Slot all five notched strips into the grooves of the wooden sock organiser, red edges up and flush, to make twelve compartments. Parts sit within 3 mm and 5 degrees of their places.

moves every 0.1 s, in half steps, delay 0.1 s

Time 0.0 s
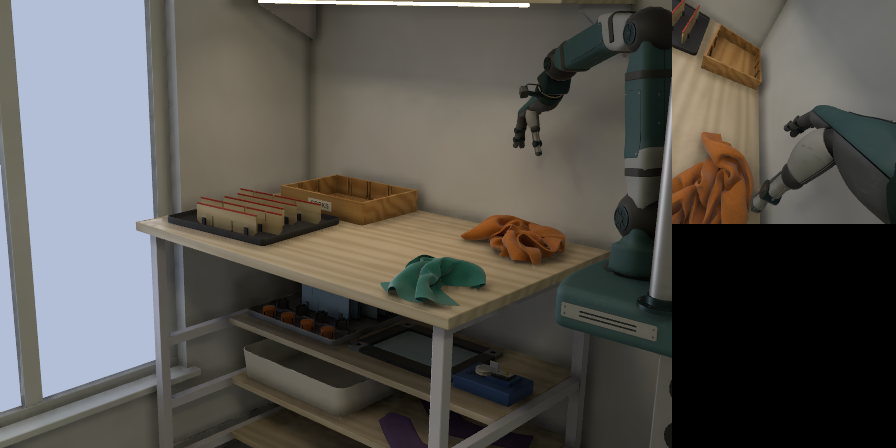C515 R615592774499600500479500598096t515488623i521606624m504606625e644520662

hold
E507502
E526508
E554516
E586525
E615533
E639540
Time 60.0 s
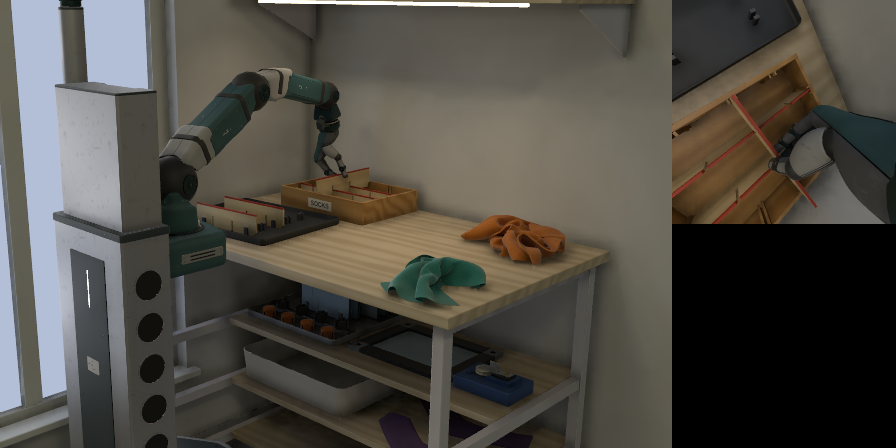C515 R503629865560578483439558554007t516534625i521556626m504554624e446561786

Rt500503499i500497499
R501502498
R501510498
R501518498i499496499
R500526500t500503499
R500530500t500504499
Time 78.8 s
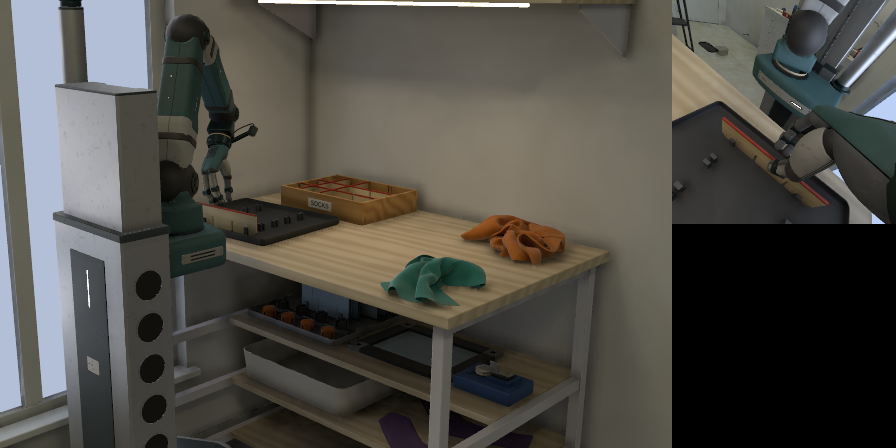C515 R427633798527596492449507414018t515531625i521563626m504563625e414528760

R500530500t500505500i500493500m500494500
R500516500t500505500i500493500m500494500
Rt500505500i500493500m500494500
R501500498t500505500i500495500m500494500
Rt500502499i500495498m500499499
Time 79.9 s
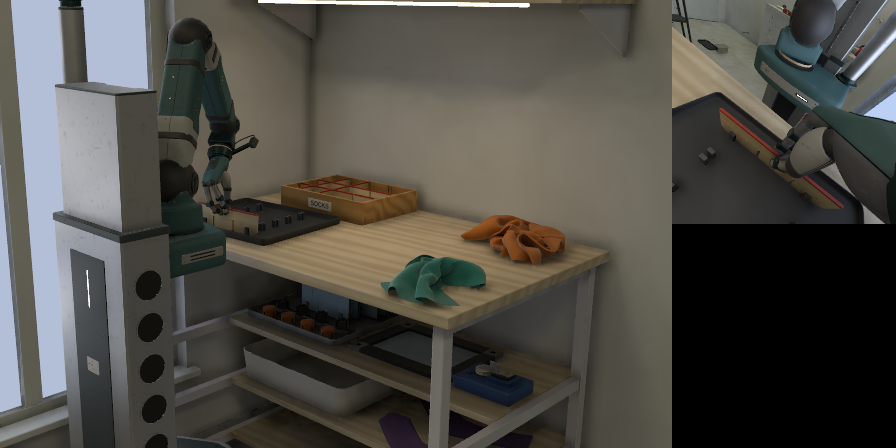C515 R428638798527596492449507414000t515536625i521551626m504551624e415529762

R500470500i500496498
R500460500t501510497i500497498
R497452501t501509497
R499440502
R500436500i500499499m500498499
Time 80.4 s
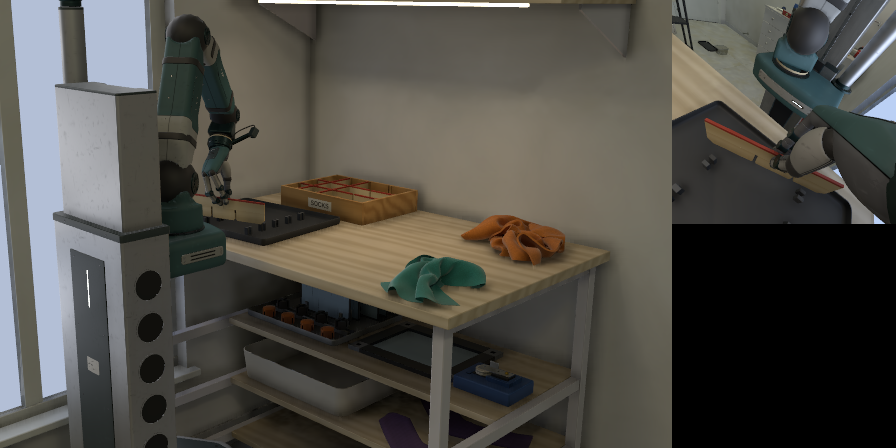C515 R428630798527596492449507414000t514537625i521550625m504554625e414527757

R500446500t502508498
R500462500
R500480500
R500494500
Ri500500499
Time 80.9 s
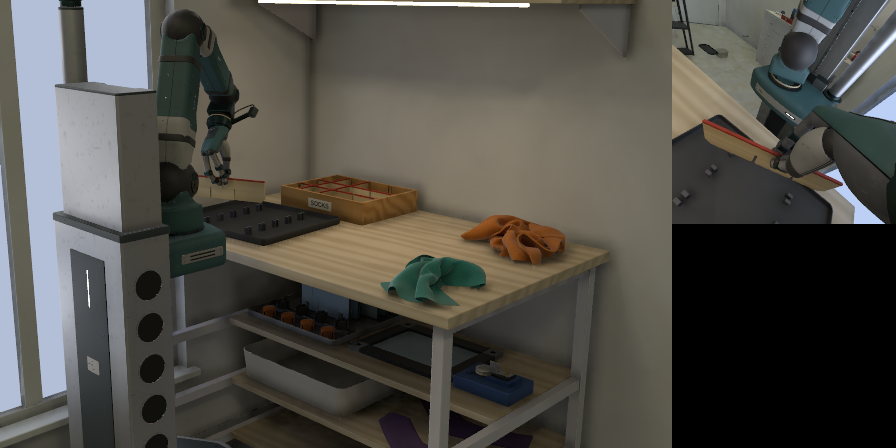C515 R428618798527596492449507414000t514536625i521550625m504553625e413525751

hold
R500498500501502498500
R508488503500510493500
R516480509502522487500
R529484518503540478500
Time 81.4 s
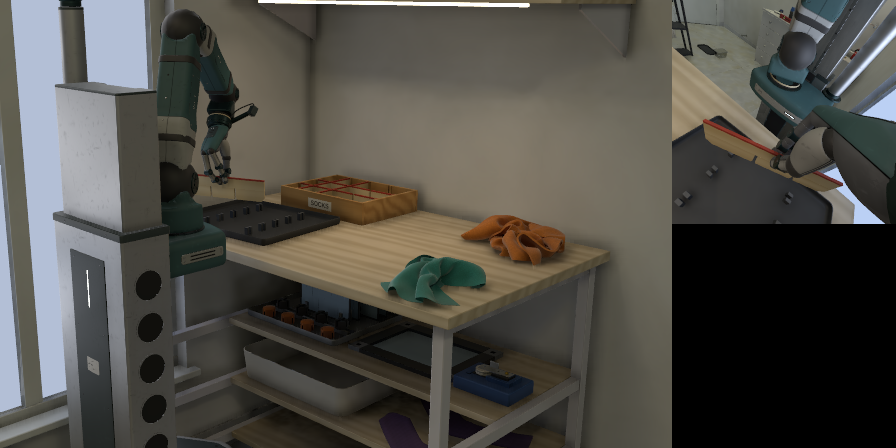C515 R428617798529595491446508416000t514537625i521551626m504553625e413524751

R537490523503554471500
R542496527504560466500
R544498528504562466500
R544500528503564468500
R544500528503564468500
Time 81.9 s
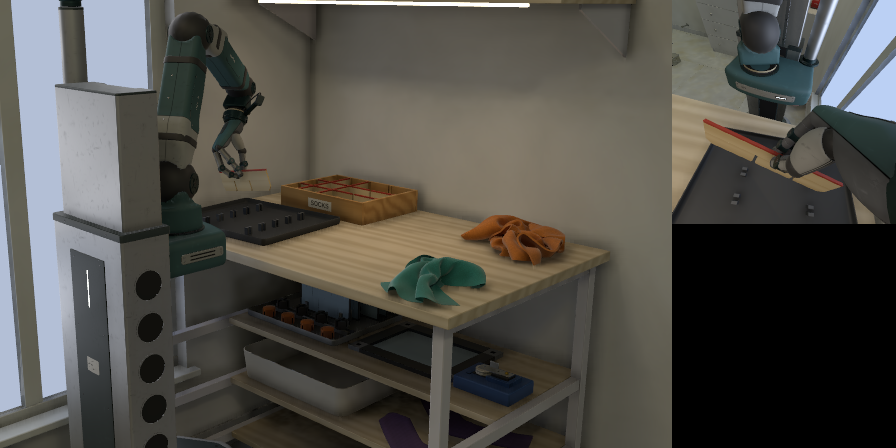C515 R439614803545586476419528449000t514537625i521551626m504553625e417526755

R544498528503564468500
R547498527502564470500
R548500528502566472500t503508498m500497499
R548500528502566472500
R547498527502566472500
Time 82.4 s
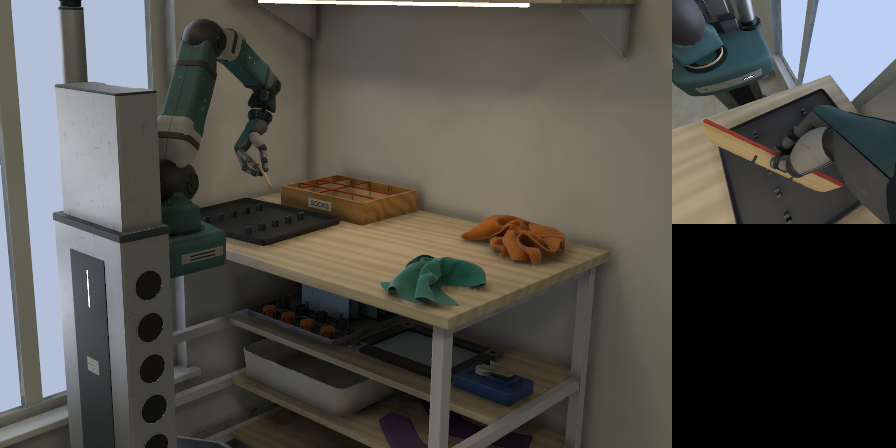C515 R452614810545574449415552501000t514537625i521551626m504553625e423530762

R547498527501566474500
R548498528500566476500
R550500527501568477500
R551500525501568477500
R551500525501568477500
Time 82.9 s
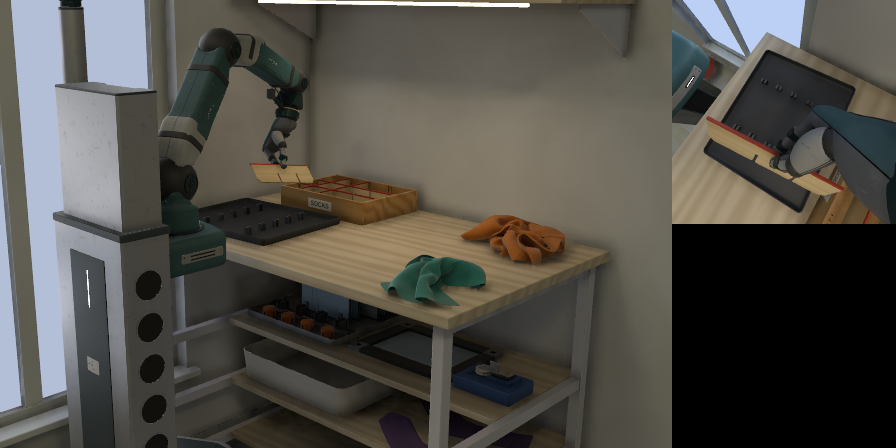C515 R464613816522565428444569546000t515536625i521551626m504553624e432535767

R551500525502568480500
R552500523502568480500
R552500523501568481500
R551502521501568481500
R551504521502568482500
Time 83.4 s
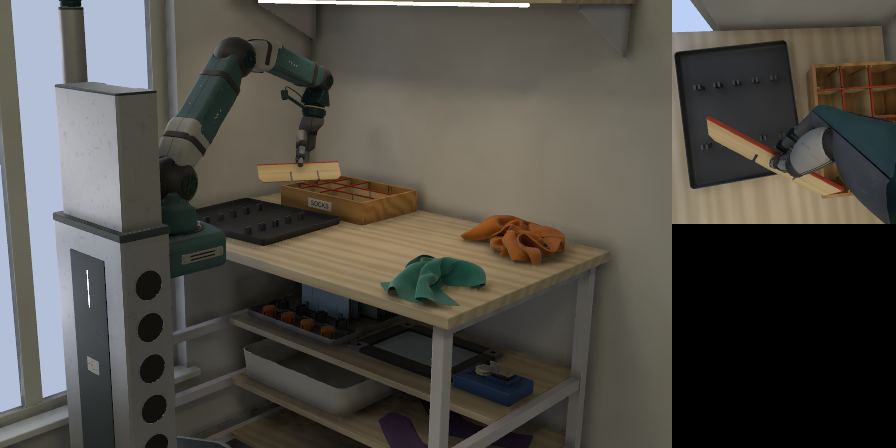C515 R477613822487565425495575566000t515536625i521551626m504553624e440541769

R550502520502570482500
R550502520501570484500
R550502520503570485500
R551504518503570485500
R549504517505570486500
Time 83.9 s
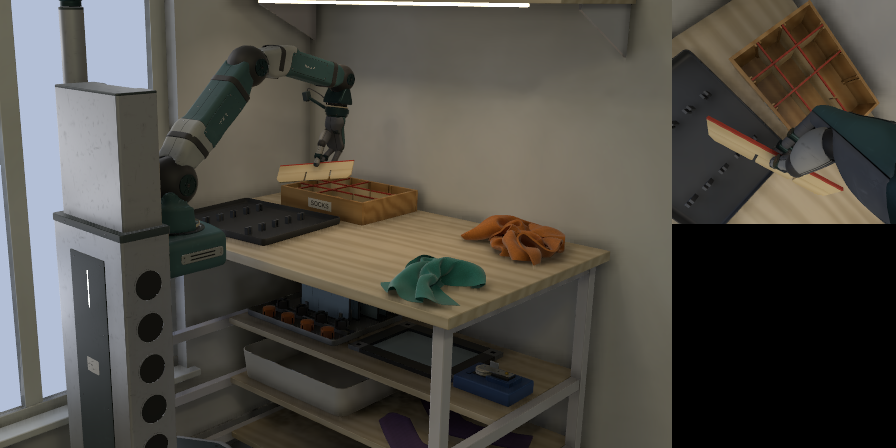C515 R489614828454570446546571553000t515536625i521551626m504553624e447545770

R550506515503570488500
R547506516505570489500
R547506516505570489500
R546504515507572490500
R546506515507572490500
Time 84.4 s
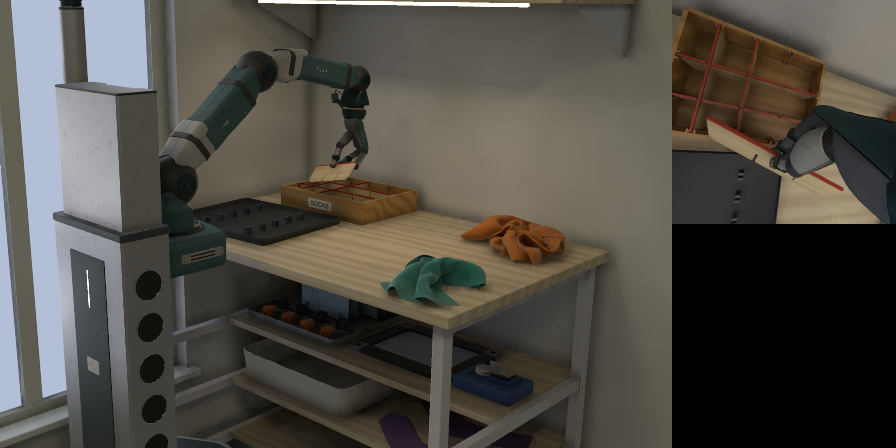C515 R502616834439577484576563515000t515536625i521551626m504553624e452548769

R545506516508570491500
R545506516510570492500
R543506515509572494500
R543506515511572495500
R542508517511570495500
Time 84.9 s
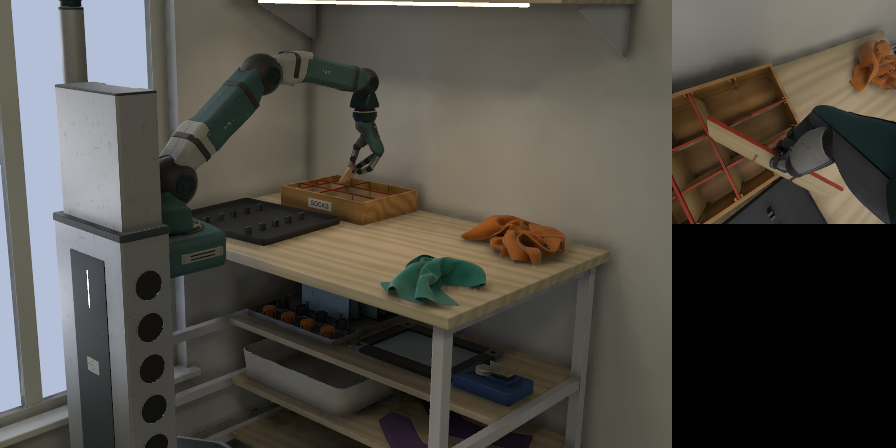C515 R514618840448581528574559468000t515536625i521551626m504553624e455550768

R540510516512568496500
R536516515512562496500
R523526509508542498500
R511532505504520501500
R503522502
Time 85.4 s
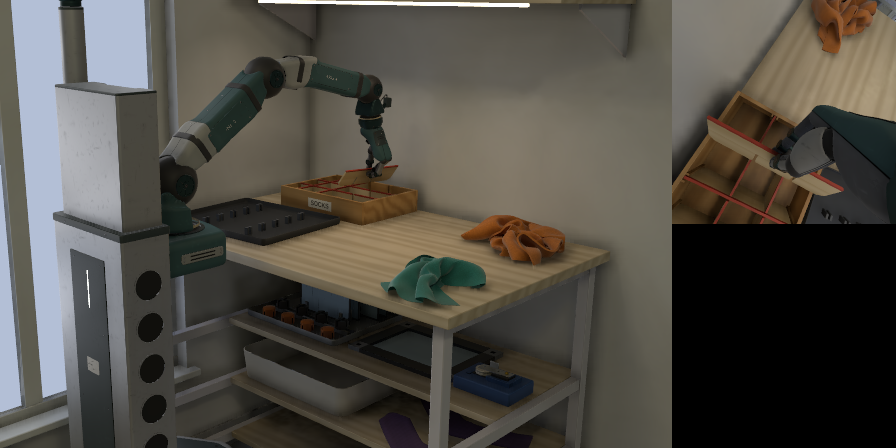C515 R524621844475578558550562439000t515536625i521551626m504553624e456552769

R500508500501502498500
hold
hold
R500502500501496498500
R500504500502494497500
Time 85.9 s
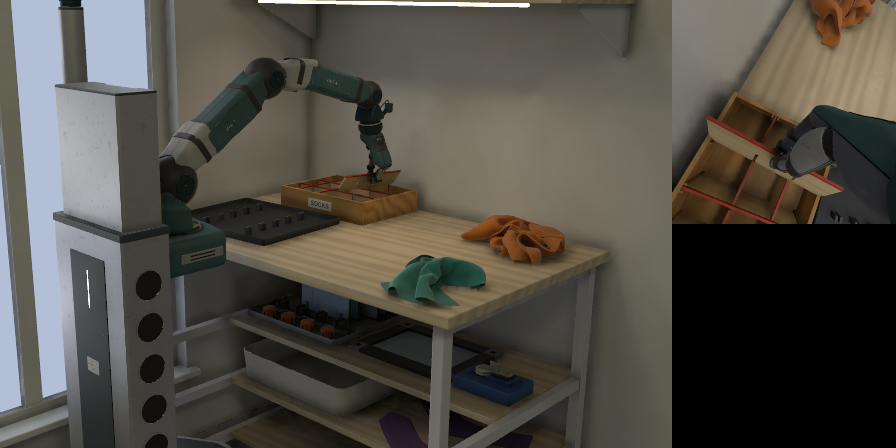C515 R525624845477577559548562438000t515536625i521551626m504553624e457552769

R498506499503494495500
R498508499503494495500
R498510499
R500514500501498498500
R500516500
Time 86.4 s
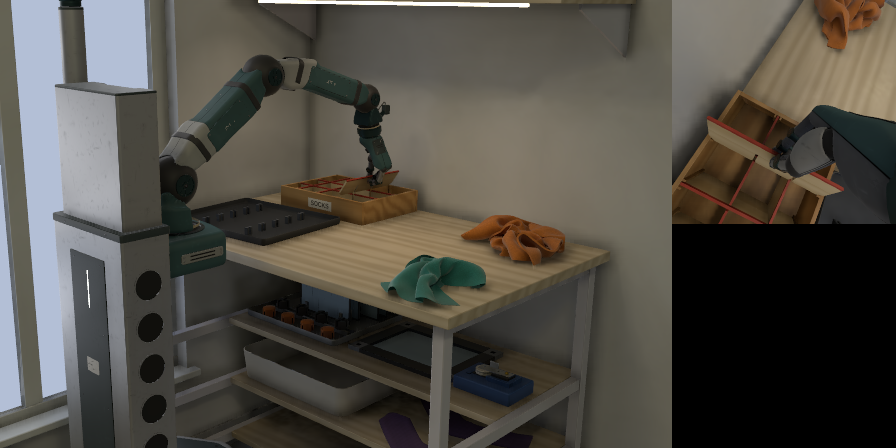C515 R524626845477577560553562442000t515536625i521551626m504553624e456550768

R500516500
hold
hold
hold
R498500503t501504499m500499499
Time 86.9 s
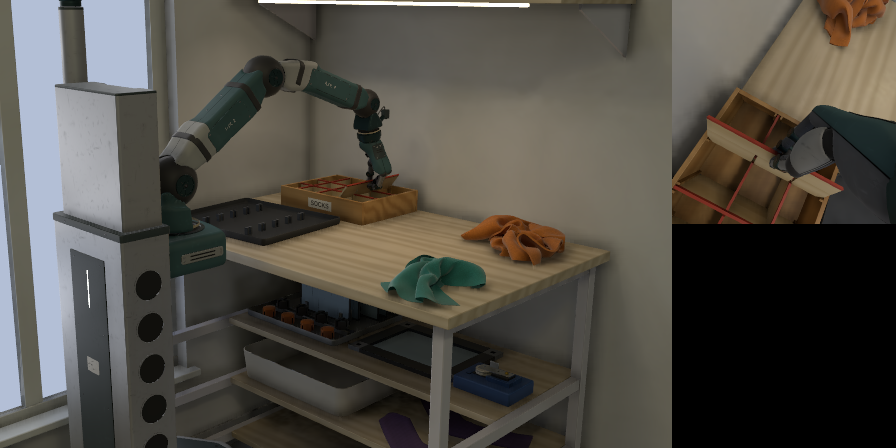C515 R524629845477577560553562442000t515536625i521551626m504552624e456551768

R494498505t499500500i500501500m500499500
R490498510t500498500i500502501m500502500
R488498511t500497500i500504501m500503500
R488502511
R489502509
